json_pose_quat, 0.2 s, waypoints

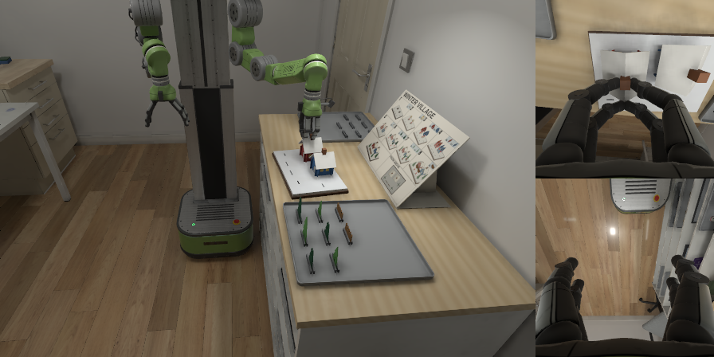R 367 -125 1006, 0 0 -100, 0 100 0, 126, tips 18 -74 147, 18 74 147, -18 74 147, -18 -74 147. L 470 415 983, 0 0 -100, 100 10 0, 8, tips 19 12 146, 18 -12 147, -18 -5 143, -18 6 144. Base. Camera 1531 128 1524, -82 10 -57, 11 99 3
{"right": {"position": [0.367, -0.125, 1.006], "rotation": [0.001, 0.000, -1.000, 0.000], "gripper": 0.126, "thumb": [0.018, -0.074, 0.147], "index": [0.018, 0.074, 0.147], "middle": [-0.018, 0.074, 0.147], "ring": [-0.018, -0.074, 0.147]}, "left": {"position": [0.470, 0.415, 0.983], "rotation": [0.001, 0.671, 0.742, 0.000], "gripper": 0.008, "thumb": [0.019, 0.012, 0.146], "index": [0.018, -0.012, 0.147], "middle": [-0.018, -0.005, 0.143], "ring": [-0.018, 0.006, 0.144]}, "base": [0.000, 0.000, 0.000]}

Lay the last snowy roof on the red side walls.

{"left": {"position": [0.470, 0.417, 0.977], "rotation": [0.004, 0.671, 0.742, 0.005], "gripper": 0.000, "thumb": [0.019, -0.003, 0.139], "index": [0.018, 0.011, 0.136], "middle": [-0.018, 0.008, 0.136], "ring": [-0.018, -0.008, 0.137]}}
